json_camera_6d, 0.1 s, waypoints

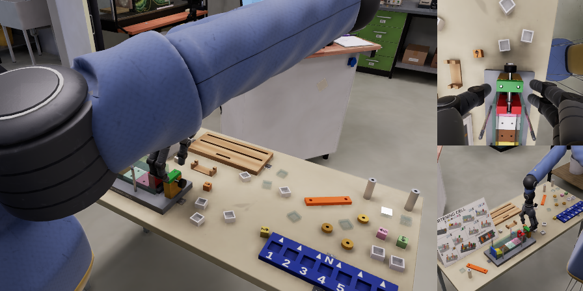R -143 66 1018, -4 85 52, -53 43 -73, 72, tips 0 -48 176, 15 46 178, -15 46 178. Base. Camera 727, 2 -85 -53
{"arm": {"position": [-0.143, 0.066, 1.018], "rotation": [0.848, 0.305, -0.433, -0.528, 0.429, -0.733], "gripper": 0.072, "thumb": [0.000, -0.048, 0.176], "index": [0.015, 0.046, 0.178], "middle": [-0.015, 0.046, 0.178]}, "base": [0.000, 0.000, 0.000]}

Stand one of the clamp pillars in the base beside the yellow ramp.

{"arm": {"position": [-0.146, 0.057, 1.015], "rotation": [0.848, 0.304, -0.434, -0.528, 0.428, -0.733], "gripper": 0.054, "thumb": [0.000, -0.036, 0.176], "index": [0.015, 0.034, 0.178], "middle": [-0.015, 0.034, 0.178]}, "base": [0.000, 0.000, -0.001]}
